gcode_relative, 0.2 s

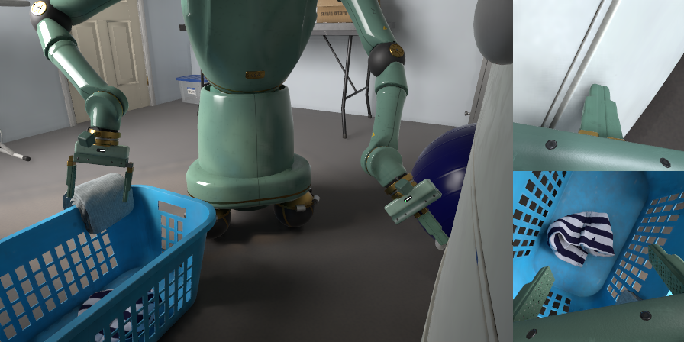R 431 -443 373, 25 -22 -94, -6 -98 21, 110. L 702 287 308, 67 38 -63, -32 -62 -72, 0. Camera 1236 -246 741, -90 21 -39, 23 97 -1

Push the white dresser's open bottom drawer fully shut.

T2 G91 G1 X1.2 Y1.4 Z0.0 A0.0 B0.0 C0.0 S0.3
